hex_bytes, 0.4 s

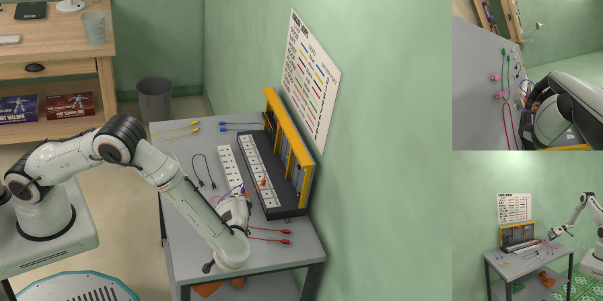R 101 1174 1017, 46 72 52, -46 -31 84, 0, tips 25 51 154, 28 79 157, 9 64 89, -14 61 79, -31 59 72. Base. Camera 2033, 3 65 76, 100 -4 0

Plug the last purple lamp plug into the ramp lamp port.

6DC8618849215A3A5CFF98008008007FD7F37FA800800800800800800800800800800800800
